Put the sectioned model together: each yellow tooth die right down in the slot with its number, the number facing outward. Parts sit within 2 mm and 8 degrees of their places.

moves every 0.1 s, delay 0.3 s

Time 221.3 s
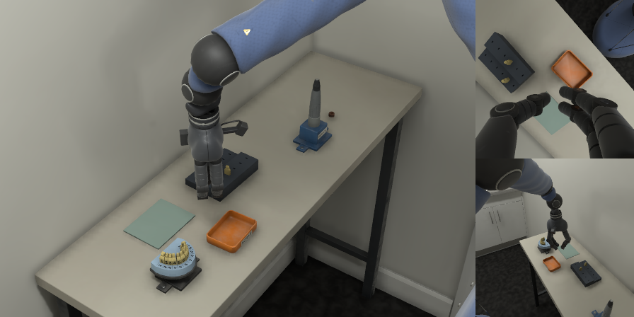C538 R485750551503599510502510401014t500481677i515517678m485518678e582619560

R503499517498531500500
R504499517499531500500
R504500517499531500500
R504500516499531501500
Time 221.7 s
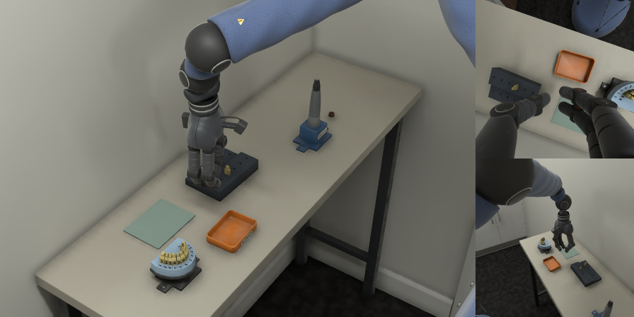C538 R487750559507600505456508411014t500481677i515517678m485518678e584625567

R505500517499531501500e510516517
R505501517499531501500e511515516
R505501517499532501500e512517517
R504502516499531501500e513518517
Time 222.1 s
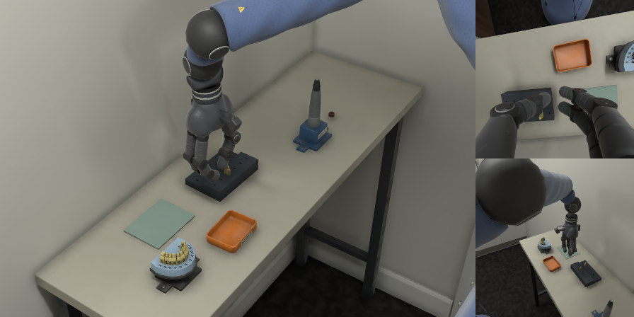C538 R488750566508600500423506436014t500481677i515517678m485518678e587631573

R504504516499531502500e514519518
R504505516499531502500e514511513
R505506515500531502500e513505509
R504507513500531502500e512510511
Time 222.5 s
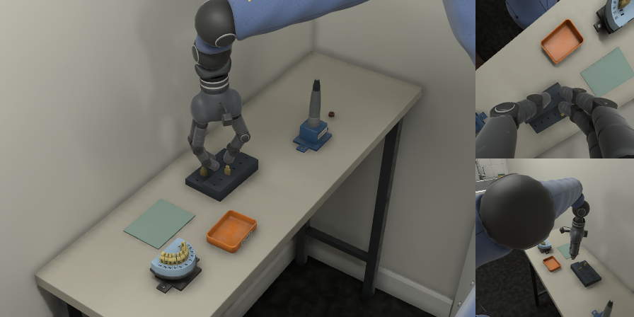C538 R491752575504600495401503484014t500481677i515517678m485518678e595639582

R504510511500531502500e513518515
R504513509500530502500e511522516
R502515506500527501500e508521513
R501515502500521501500
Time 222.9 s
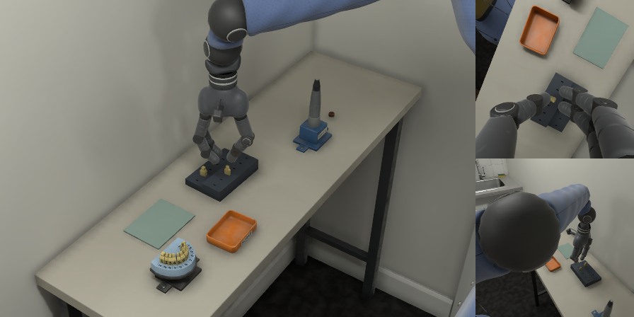C538 R493755582499600493405501532014t500481677i515517678m485518678e602642586

R500509499501512501500
hold
hold
hold
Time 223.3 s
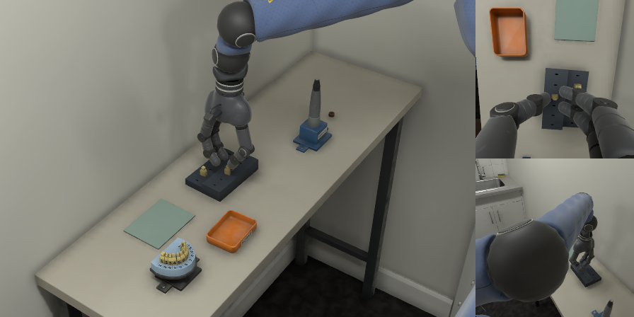C538 R493762584495600495423499563014t500481677i515517678m485518678e604649591

R500504499
R500508499
R500509499
R500507499
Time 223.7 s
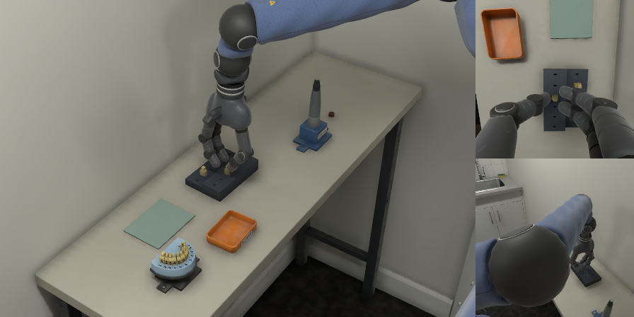C538 R493762584494600496423499564014t500481677i515517678m485518678e604650591

R500505499
R500503499
R500502498
R500501498
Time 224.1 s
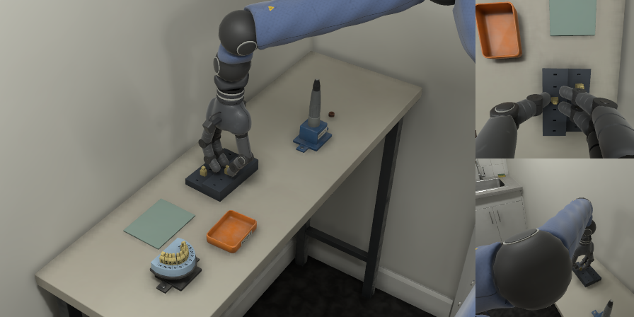C538 R493766585495600495423499564014t500481677i515517678m485518678e604652592

hold
Rt500504500i500496500m500495500
Rt500504499i500498500m500497499
Ri500497500m500496499
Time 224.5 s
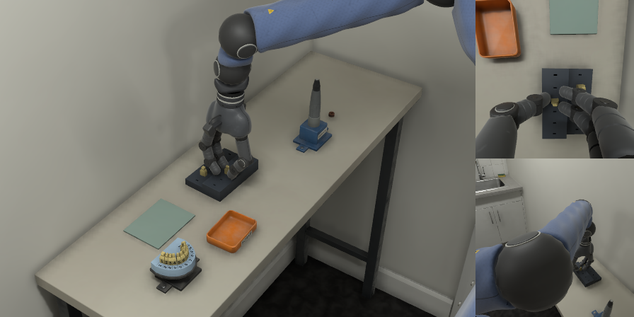C538 R493768584495600496423499564014t500481677i515517678m485518678e604653592

Rt500503499i500499500
Rt500504499i500498499m500496499
hold
Ri500498499m500495498
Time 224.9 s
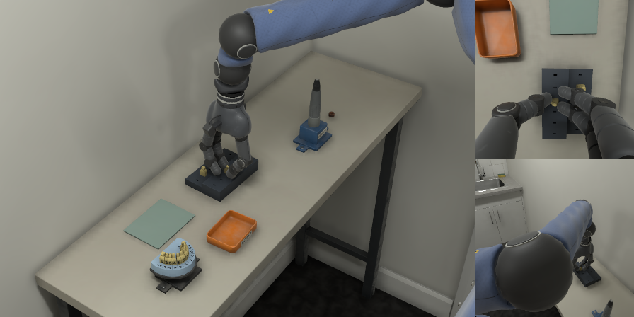C538 R493768584495600495423499564009t500484677i515514678m485516678e604653592

hold
hold
R500497499
R500496499
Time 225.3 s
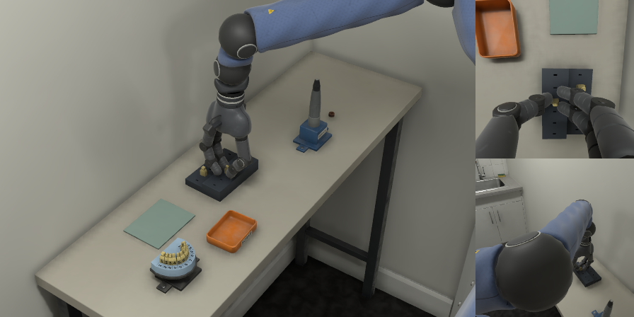C538 R493768584495600495423499564007t500485677i515513677m485516678e604653592

R500495498
R500495498
hold
R500498499
